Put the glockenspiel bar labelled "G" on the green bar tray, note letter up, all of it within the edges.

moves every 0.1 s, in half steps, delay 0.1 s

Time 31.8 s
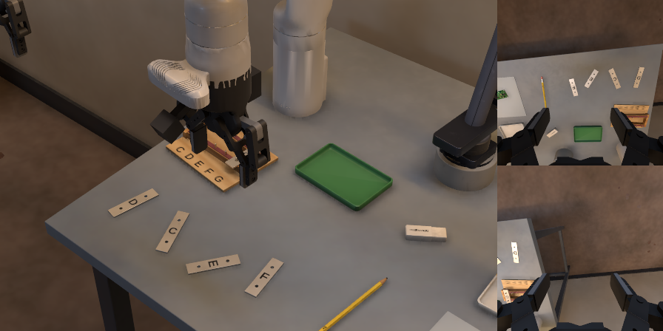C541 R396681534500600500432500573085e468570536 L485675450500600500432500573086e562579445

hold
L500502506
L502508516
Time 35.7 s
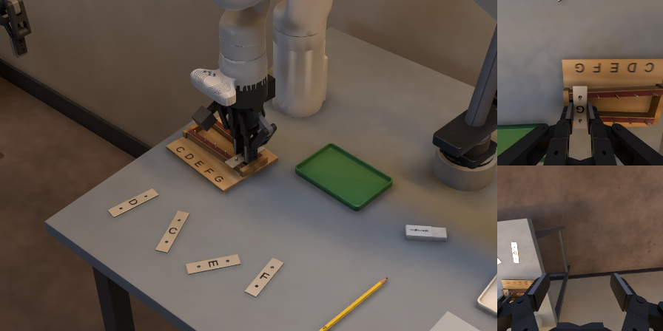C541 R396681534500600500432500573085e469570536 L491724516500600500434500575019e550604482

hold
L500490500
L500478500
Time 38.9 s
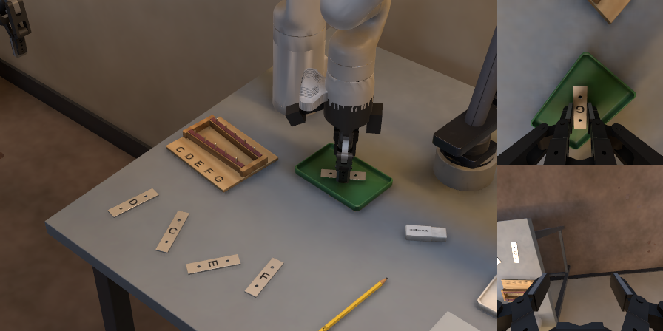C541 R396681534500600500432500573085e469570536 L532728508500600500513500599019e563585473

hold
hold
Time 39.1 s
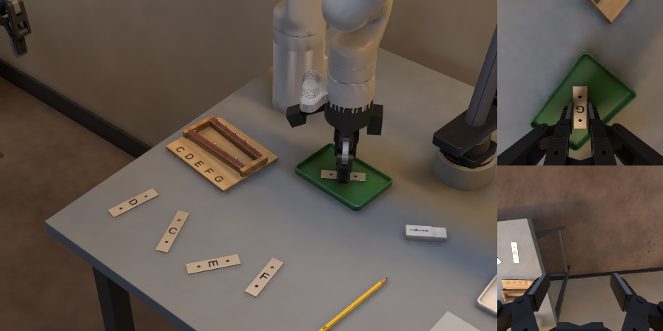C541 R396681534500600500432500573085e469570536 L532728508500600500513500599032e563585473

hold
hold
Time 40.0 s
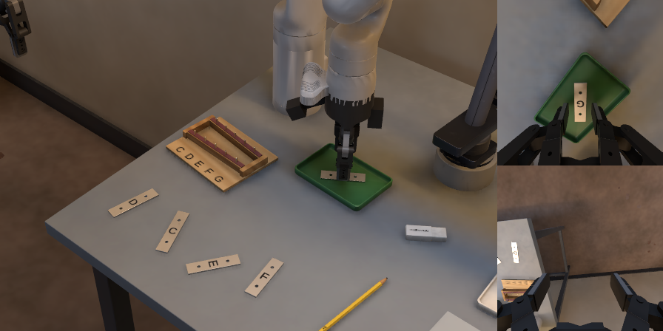C541 R396681534500600500432500573085e468570536 L532722507500600500513500599050e567580470

L500428500500500500526
L500438500
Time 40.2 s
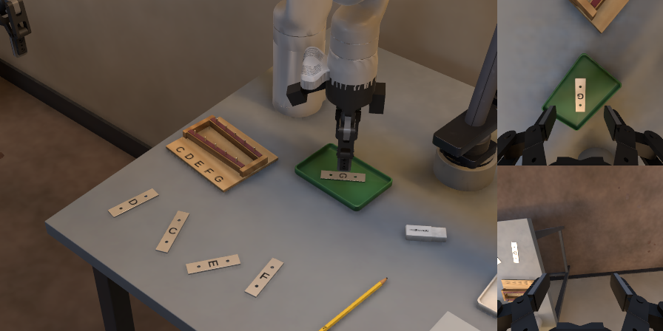C541 R396681534500600500432500573085e468570536 L532713507500600501513500599084e572576468

L500450500
L500466500
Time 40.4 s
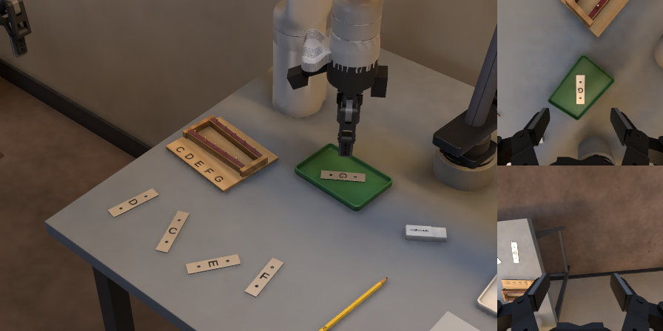C541 R396681534500600500432500573085e468570536 L532707507500600500513500599086e574574466

L500480500
L500492500
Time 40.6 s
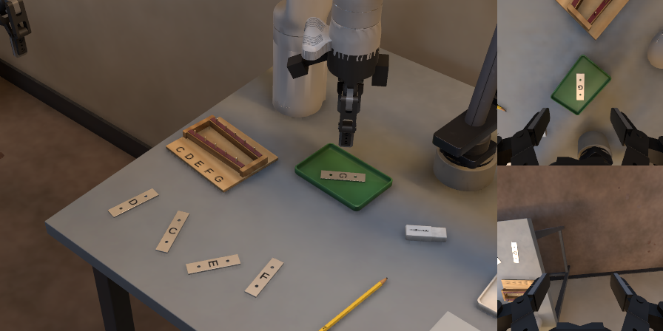C541 R396681534500600500432500573085e468570536 L532704507500600500513500599086e575573465

hold
hold
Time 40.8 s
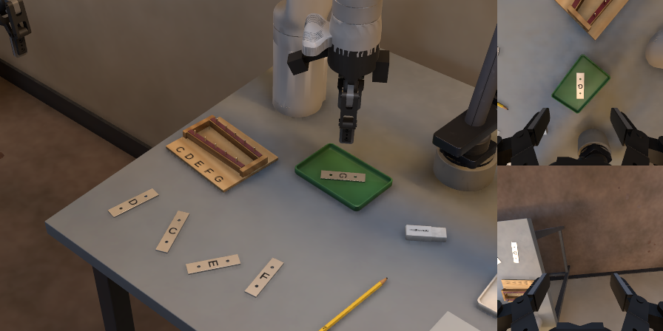C541 R396681534500600500432500573085e468570536 L532703507500600500513500599086e575573465

hold
hold
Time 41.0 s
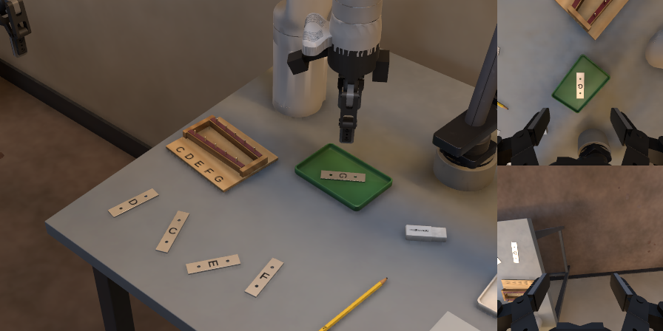C541 R396681534500600500432500573085e468570536 L532703508500600500513500599086e575573465

hold
hold
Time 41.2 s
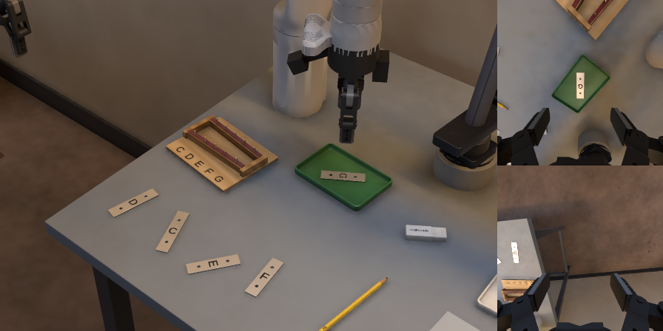C541 R396681534500600500432500573085e468570536 L532703508500600500513500599086e575573465

hold
hold
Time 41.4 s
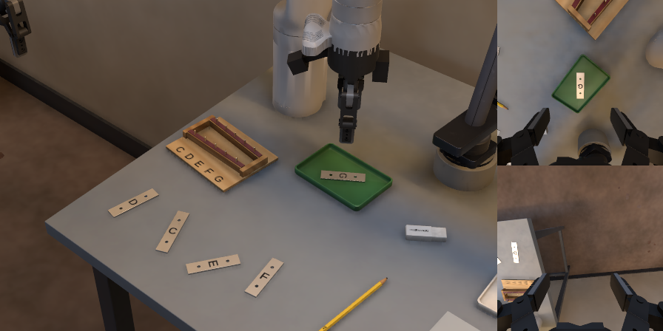C541 R396681534500600500432500573085e468570536 L532703507500600500513500599086e575573465

hold
hold
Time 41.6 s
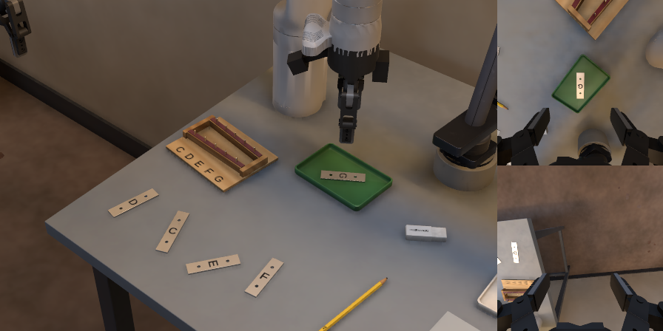C541 R396681534500600500432500573085e468570536 L532703507500600500513500599086e575573465

done
